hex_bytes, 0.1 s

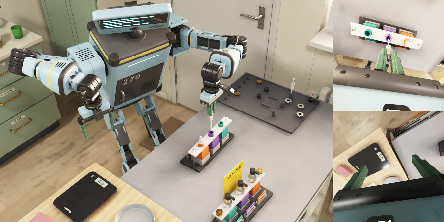R -332 1038 1185, 0 100 0, 83 0 55, 110. L 131 1120 1360, -1 100 -1, -63 -1 -78, 13. Base. Camera 1362, -4 63 78, 100 6 0

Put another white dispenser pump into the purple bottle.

8008008008008008000007FF800828800800800FEF800800800
